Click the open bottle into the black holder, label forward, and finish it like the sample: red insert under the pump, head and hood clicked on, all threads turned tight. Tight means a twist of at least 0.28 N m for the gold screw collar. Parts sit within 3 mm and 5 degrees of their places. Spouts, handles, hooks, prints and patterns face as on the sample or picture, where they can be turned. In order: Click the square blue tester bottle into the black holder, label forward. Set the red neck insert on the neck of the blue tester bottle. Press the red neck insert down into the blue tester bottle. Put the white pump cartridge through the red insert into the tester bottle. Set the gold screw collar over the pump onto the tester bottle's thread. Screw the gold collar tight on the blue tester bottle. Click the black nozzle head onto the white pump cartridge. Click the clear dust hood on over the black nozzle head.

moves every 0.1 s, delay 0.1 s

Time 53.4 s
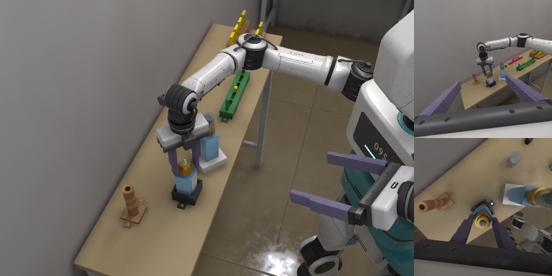C548 R480741437500600501583500555053e525684495 L546670377428539558566511575128e583707300

R500500500500445500500
R500500500500445500500
R500500500500445500500
R500500500499445500500
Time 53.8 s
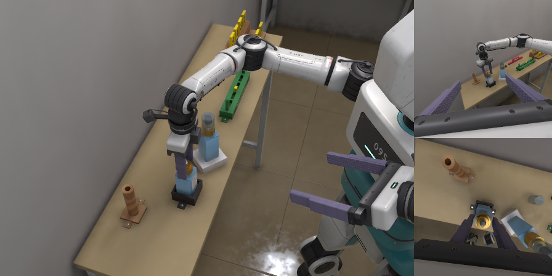C548 R479741437500600500515500599053e525685495 L546670377428539558566511575128e583707300

R500500500499445500500
R500500500500445501500
R500500499500445501500
R500500499500445500500e501497501
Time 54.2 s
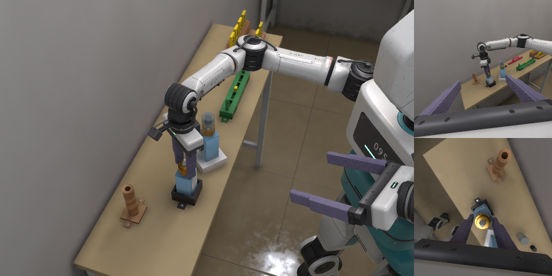C548 R479741437500600500437500578053e525686496 L546670377428539557566511575128e583707300

R500500500500446500500
R500500500500446500500
R500500500500445500500
R500500500500445500500
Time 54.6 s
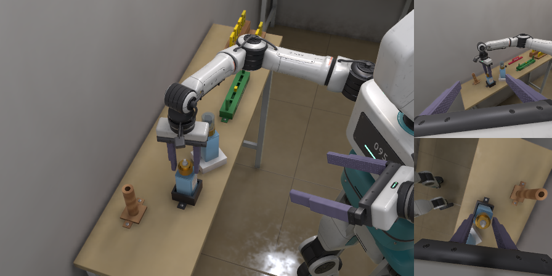C548 R480741437500600499400500507053e525685496 L546670377428539558566511575128e583707300

R500500500501445500500
R500500500501445500500
R500500500500445500500
R500500500500445500500
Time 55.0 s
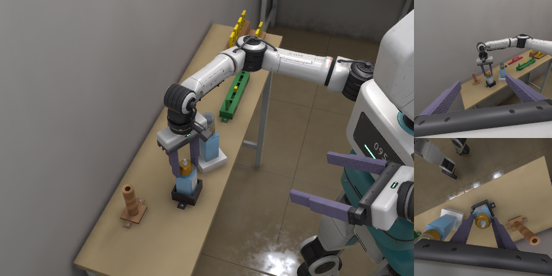C548 R480741437501600500428500430053e525685495 L546670377428539557566511575128e583707300

R500500501500445500500
R500500500500446500500
R500501500500446500500
R500501500500447500500
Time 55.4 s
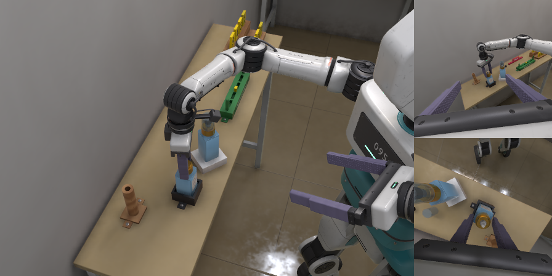C548 R480741437501600500503500400053e525686495 L546670377428539557566511575128e583707300

R500500500500456500500
R500499500500469500500
R500500500500484500500
R500500500500495501500
